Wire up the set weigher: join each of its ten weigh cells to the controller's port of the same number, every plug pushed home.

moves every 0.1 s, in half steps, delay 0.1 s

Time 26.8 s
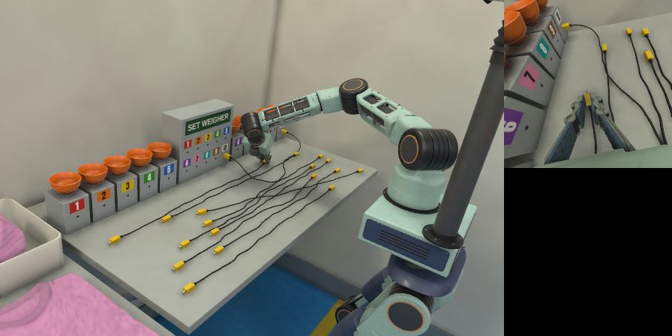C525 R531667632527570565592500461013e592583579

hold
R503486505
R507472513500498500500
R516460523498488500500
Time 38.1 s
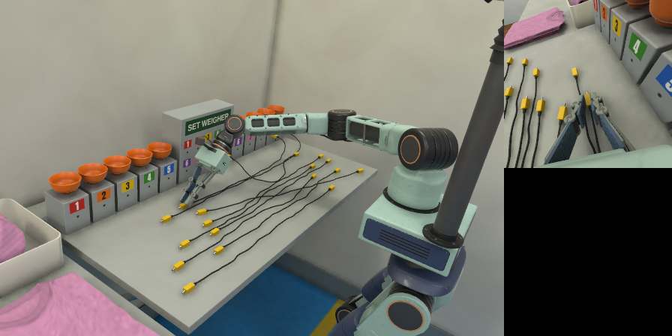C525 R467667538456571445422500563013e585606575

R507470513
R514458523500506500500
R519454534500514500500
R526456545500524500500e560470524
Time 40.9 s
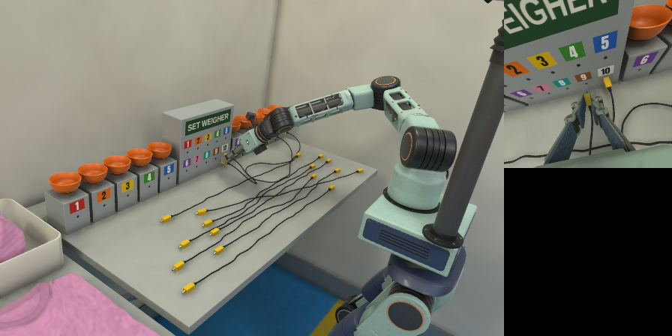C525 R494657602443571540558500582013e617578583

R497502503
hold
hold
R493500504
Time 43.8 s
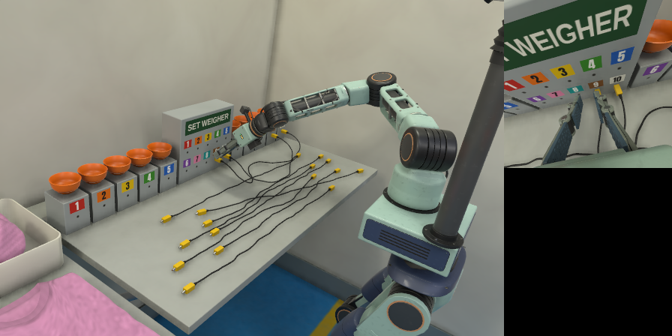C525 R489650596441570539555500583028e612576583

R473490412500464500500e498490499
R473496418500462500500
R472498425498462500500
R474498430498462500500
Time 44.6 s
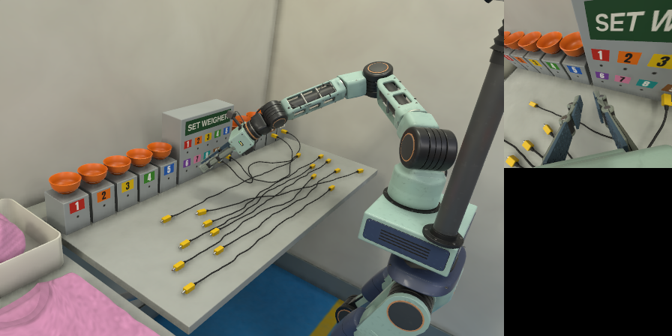C525 R477648563429570503503499600028e607568580

R474504439498462500500e467494492
R472502441500462500500e468516498
R472504439500464500500e472546505
R470506431500462500500e471570507
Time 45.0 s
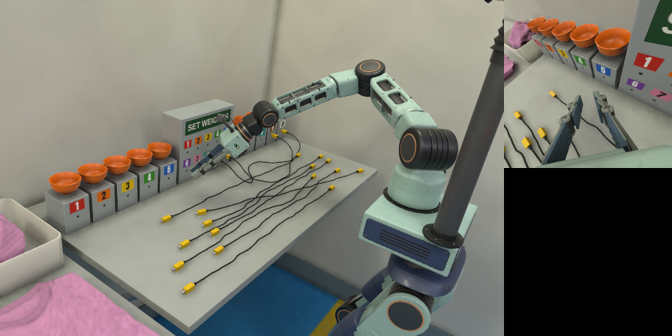C525 R471649550431571483476500597028e600567579

R469508429500462500500e464576503
R468510425500462500500e458572496
R466514422500464500500e445566487
R465518418500466500500e437556479
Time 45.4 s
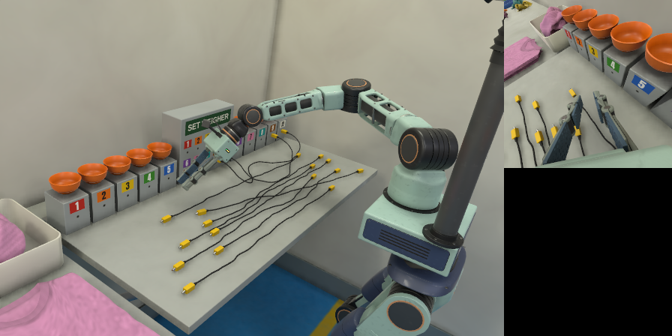C525 R464651534439571464450500587028e592582579

R467524420500474502500e438540477
R472530433500484502500
R482532455
R492530475
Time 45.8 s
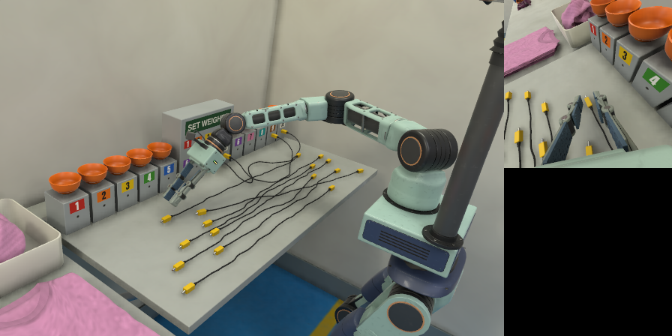C525 R458656518446571454436500577028e579591574

R498520492
hold
hold
hold
R500516502500498500500
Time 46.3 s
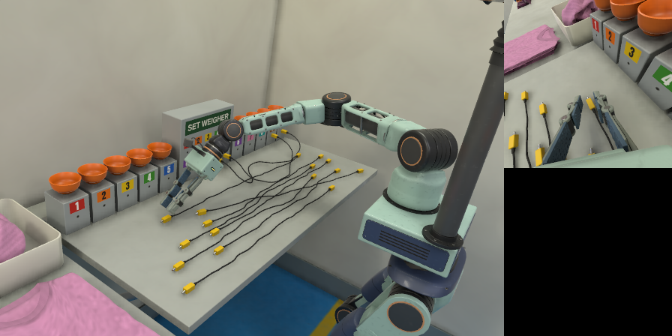C525 R457660516446570454436500577028e577593573

R500532502500496500500e497530497
R500534500e497526497
R500522500e500518498
R500514500
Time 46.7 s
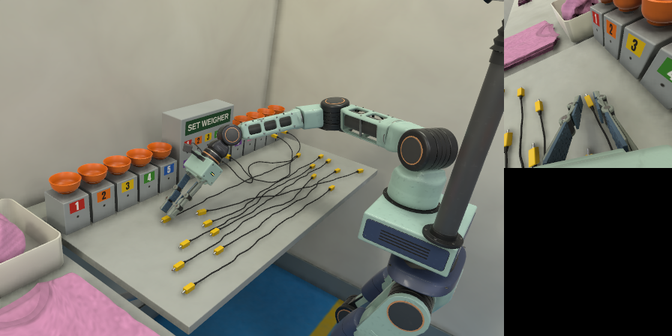C525 R457665517447570453435500576028e577597573

R498510500
R500508500
hold
R500500500
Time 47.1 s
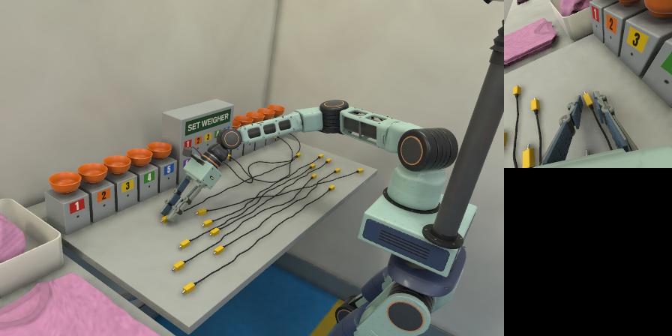C525 R457667517446570453435500576028e577599572

R500500500500500500472
hold
hold
R500500500
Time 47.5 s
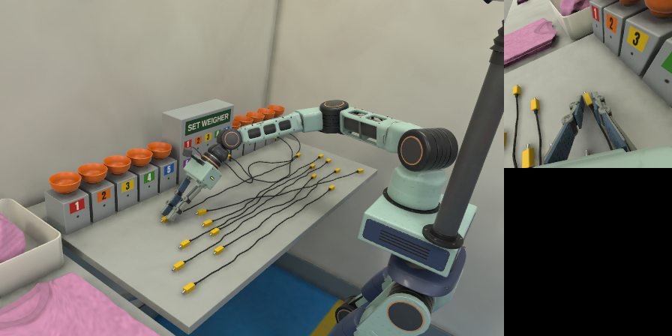C525 R457667517446570453435500576015e577599572

hold
hold
hold
hold
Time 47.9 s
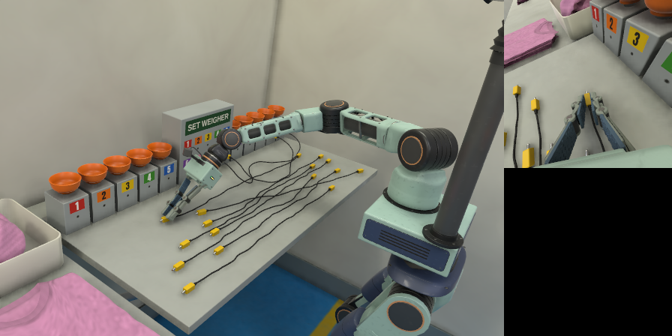C525 R457667517446570453435500576013e577599572

R503486505
R507472513
R512456524500504500500
R519448534500510500500
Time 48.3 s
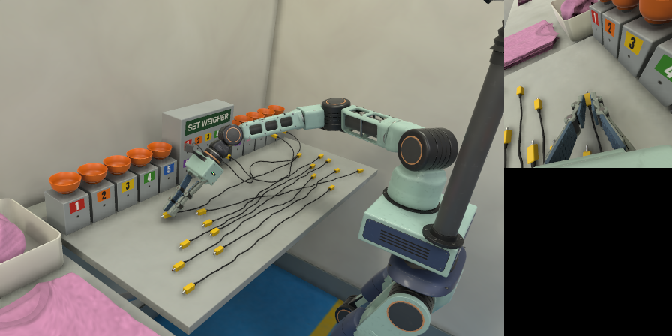C525 R458664518446570454435500576013e578597573

R527448549500520500500e547446523
R534454561500530500500e553432521
R537468565500536500500e553420515
R537478565500538498500e547412506
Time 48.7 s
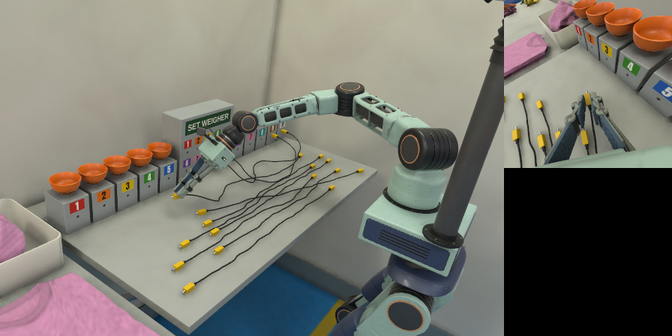C525 R464653530438570465450500586013e587585578

R533488558500536498500e534412495
R533494556500536498500e521412486
R532500554500536498500e522440490
R532500552500536498500e532484504
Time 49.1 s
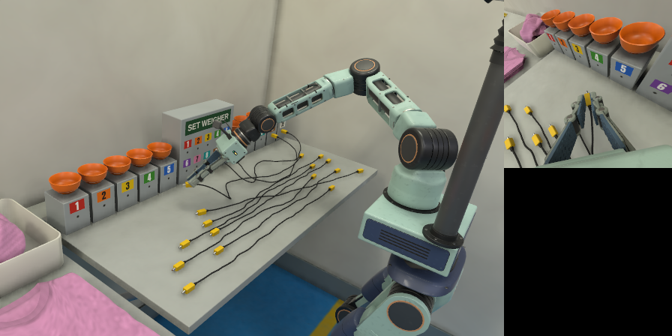C525 R472651543431571483475500597013e595566577

R530502552500536498500e539520515
R528502553500538500500e540536519
R527504555500538500500e536540518
R527504555500538500500e528536513
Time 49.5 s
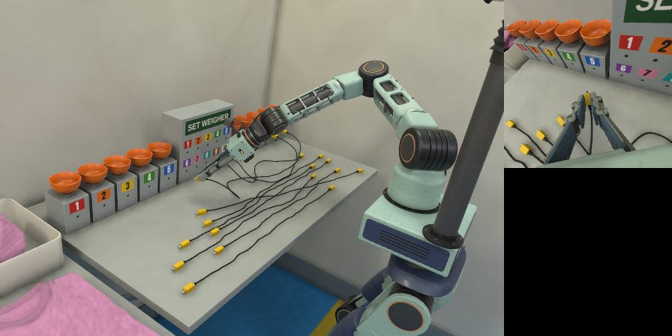C525 R479651554430571502502500600013e603567580

R527506557500538500500e523532511
R527506557500538502500e514528507
R526508561502538500500e510524506
R525510564502536500500e507520504
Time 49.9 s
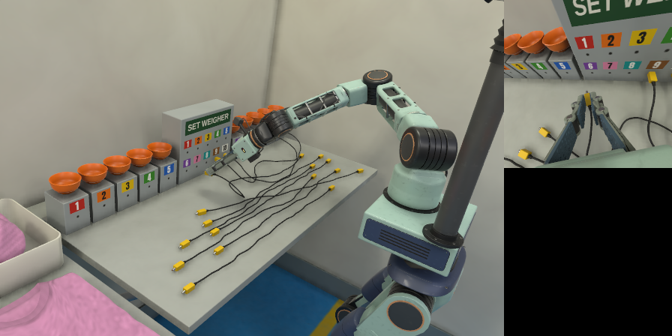C525 R485652567432571521530500595013e609574582

R523512573500536500500
R518514580500536500500
R507516577500526498500
R495516567500516498500
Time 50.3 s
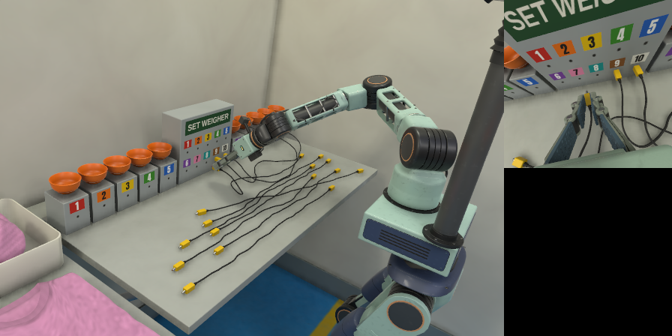C525 R489655583440571538554500584013e610578583

R485514547
R481512530502502501500
R487506514
hold
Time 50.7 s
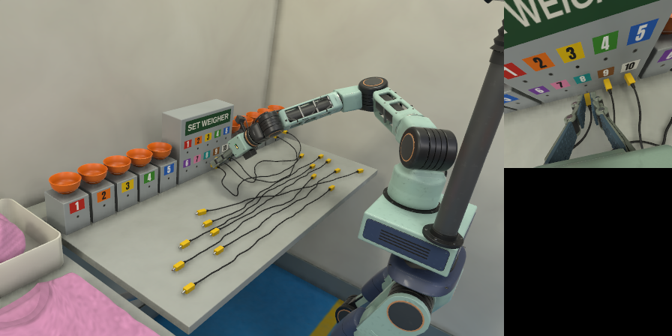C525 R486658592442571541558500582013e607580583

hold
hold
hold
hold
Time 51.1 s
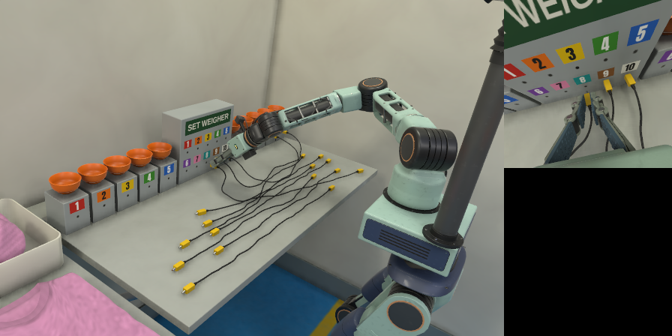C525 R486658592442570541558500582013e607581583

hold
hold
R498500500
R493502506
R486502510500502502500
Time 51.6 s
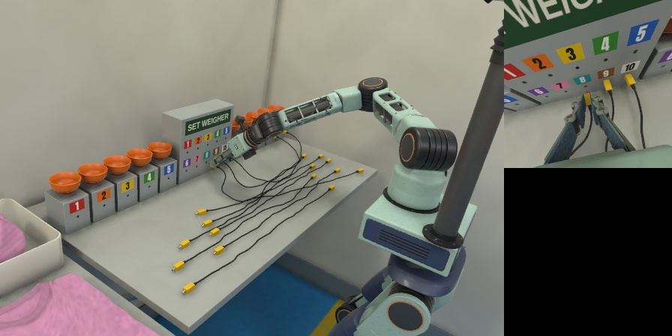C525 R486658592442570541558500582013e607581583

R481502513
R477500514
R475500517
R470500520502498501500
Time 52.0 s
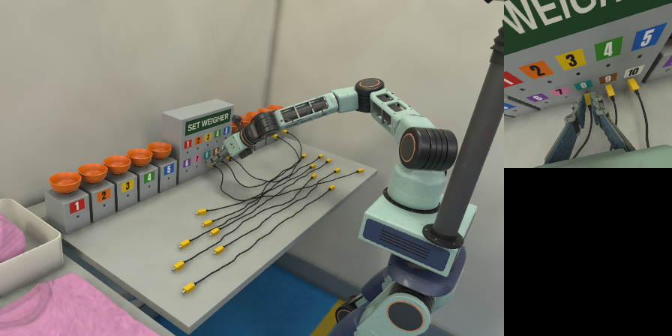C525 R482658595442570542559500581013e603581582

R472500520
hold
R488500509
R497500503503500503500e511510503
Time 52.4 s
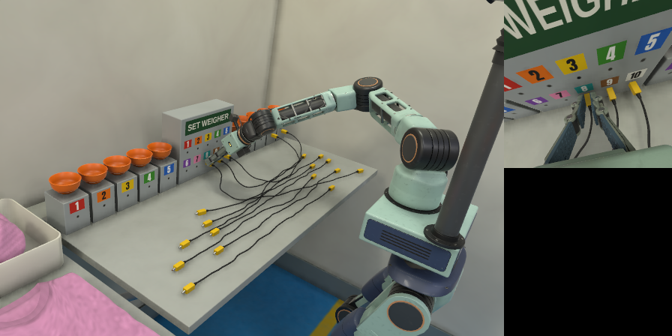C525 R481658595443571541558500581013e602581582

R499500502e507512502
hold
hold
hold
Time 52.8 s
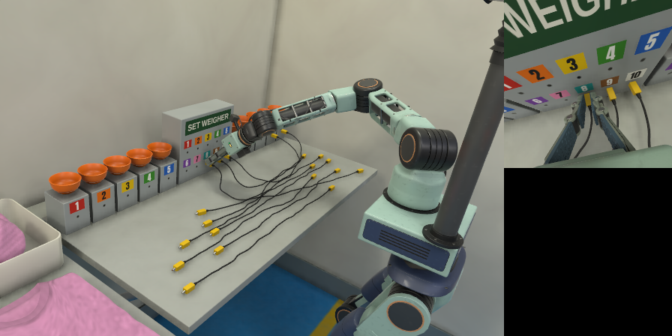C525 R481658595442570542558500581013e603582582

R499500502500500502515
hold
R498500500
hold
hold
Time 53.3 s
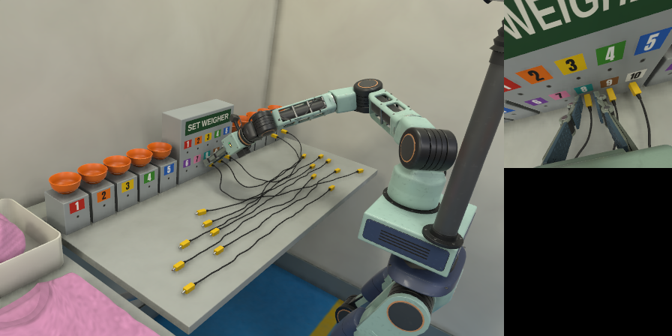C525 R481658596442570542558500581028e603582582

R500500500
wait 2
R510488498
R520474499
R537466507
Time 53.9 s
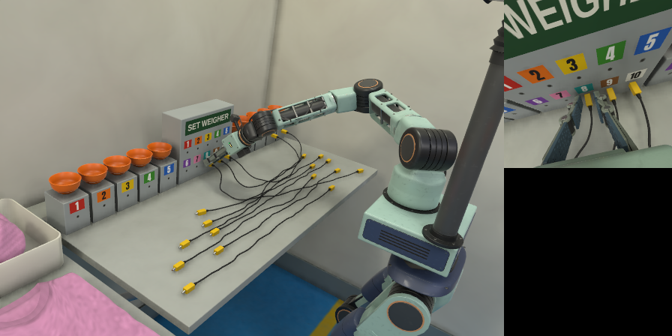C525 R481657595442570542558500581028e604581582

R554466519500502500500
R573474535500510500500
R584480547500520500500e562484501
R586486552500528500500e558492500
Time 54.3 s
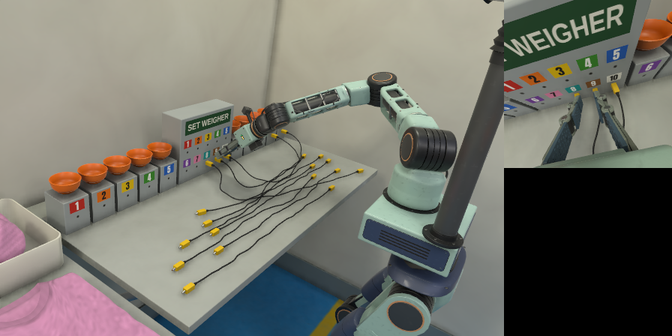C525 R493650599443570544561500579028e615575583

R584492555500532500500e547494498
R583498557500536498500e541494498
R578500554498536499500
R574500553500536498500
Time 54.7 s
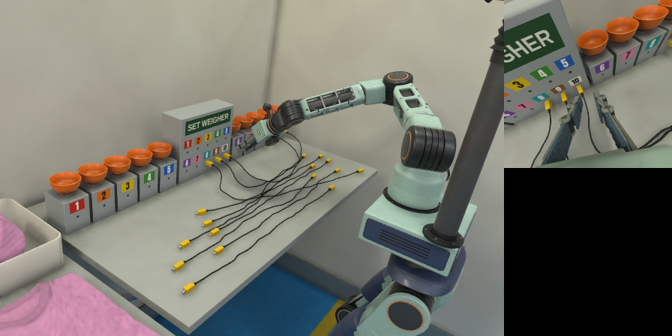C525 R512648611454570555577500563028e626573582

R574500553500538498500
R571504552500536500500e514502498
R572504554500536500500e512506499
R569504552500536498500e508506500
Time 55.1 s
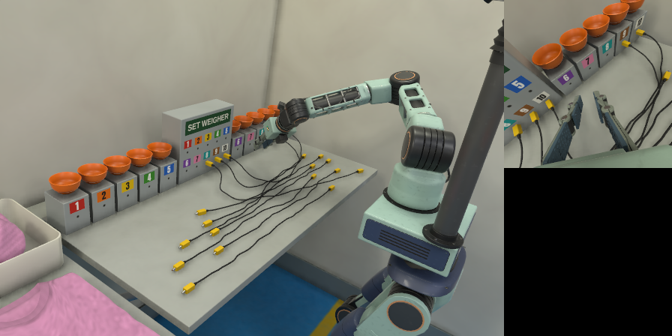C525 R528648622471570565592500540028e631573582

R569504552500538498500e506504500
R572506554500536500500e510504499
R575508557500536500500e510506499
R577508559500536498500e508508500
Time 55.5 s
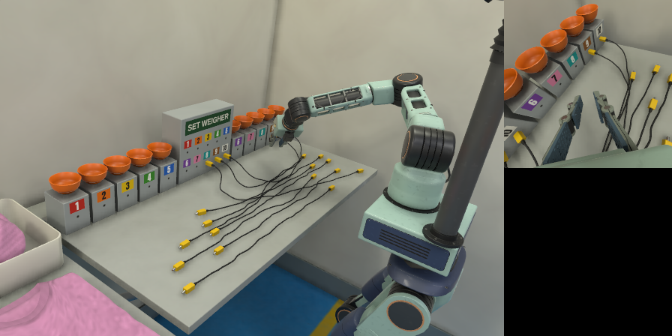C525 R543649634490571570599501514028e634574582

R578510561500534498500e510508499
R580514562500532500500e512510499
R582518562500528500500e520516499
R569522550502518500500
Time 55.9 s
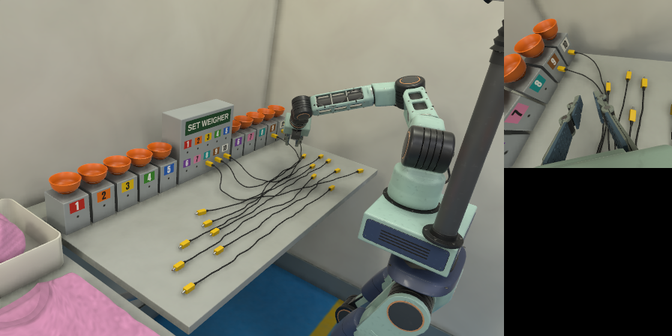C525 R562652649510571570599500486028e638577581

R556526541502508500500
R538530525
R520530513500500500500
R508518506
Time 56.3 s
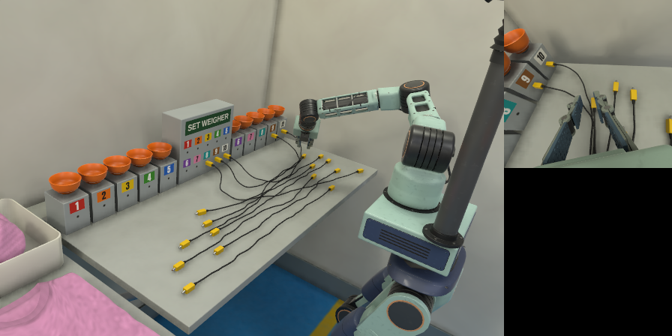C525 R572657656514571569598500480028e641579581

hold
R500500498
hold
R500502500500502500490
R502506500500510500500
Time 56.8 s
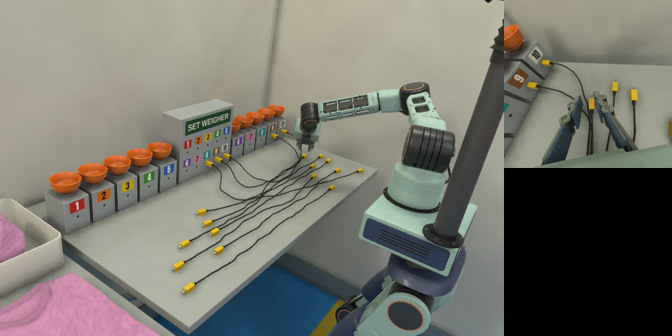C525 R573659657514571569598500480028e641580581

R502512500500520500500e473518507
R500514500500524500500e461524510
R500512500500524498500e461518508
R500512500500514498500e472512505
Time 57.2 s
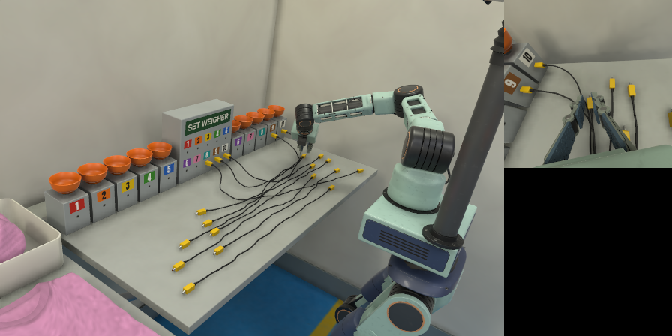C525 R574662657522571567595500468018e636583582

R500514500500506500500e488512503
R502512501
R500514500
R500516498
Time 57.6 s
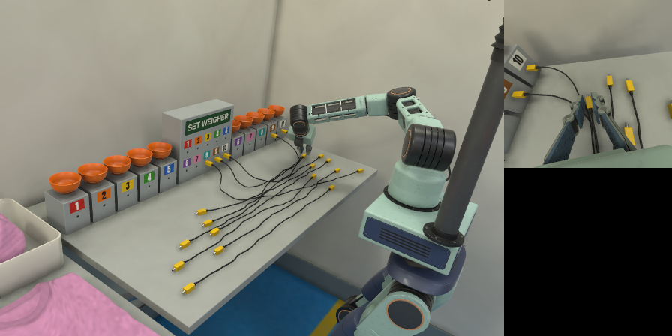C525 R574664657527571565592500461018e632585583

R500508500
R500504500
hold
R500500500500500500482
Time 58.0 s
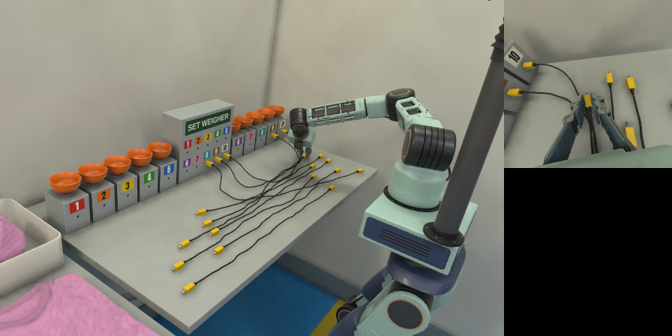C525 R574666657527571565592500461018e632587583

R500500500
hold
hold
hold
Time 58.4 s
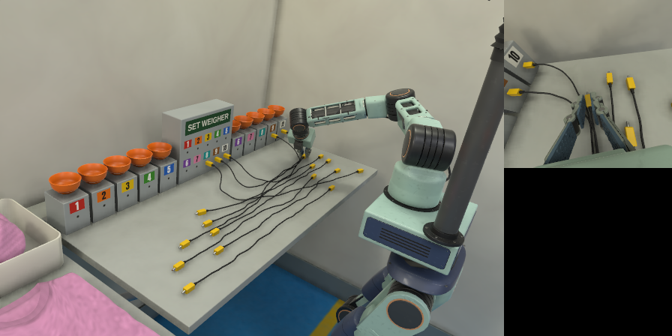C525 R574666657527571565592500461013e632587583

hold
hold
hold
R495486497
R490472494500496500500
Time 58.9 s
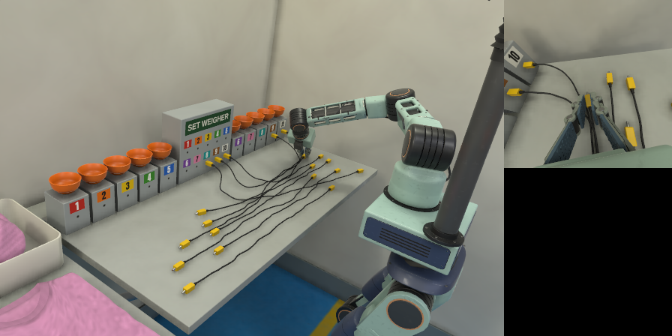C525 R574666657527571565592500461013e632587583

R484460494500486500500
R482458494500474500500
R480460495500466500500e541468490
R478466495500464500500e543476489
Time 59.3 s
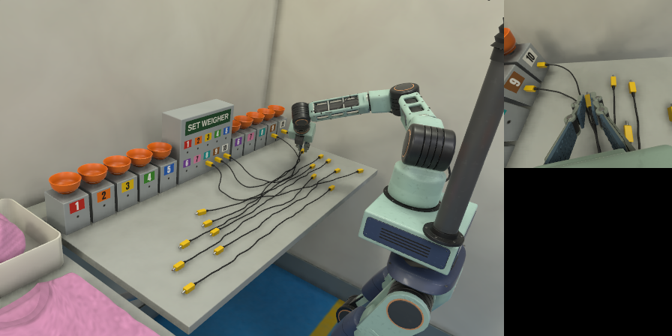C525 R571659656520571568596500471013e635581583

R475472498500464500500e540478488
R473478501500464500500e536482489
R473486501500464500500e534488489
R471488501500464502500e530492490
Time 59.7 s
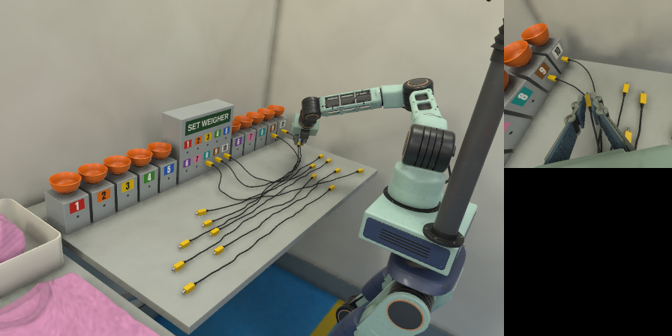C525 R566653655502571571600500498013e643576580

R472494503500464502500
R472496505498462500500
R472500505498462500500
R472502505500464500500
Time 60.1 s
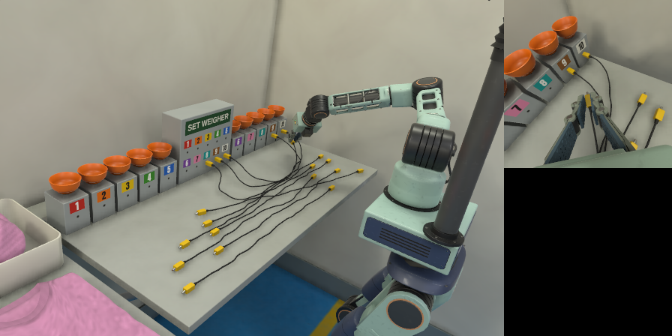C525 R559651656482571568597500525013e649574578

R472504505500464500500
R470506506500464500500
R471508509500464502500e502502500
R470512510500464502500e496500501
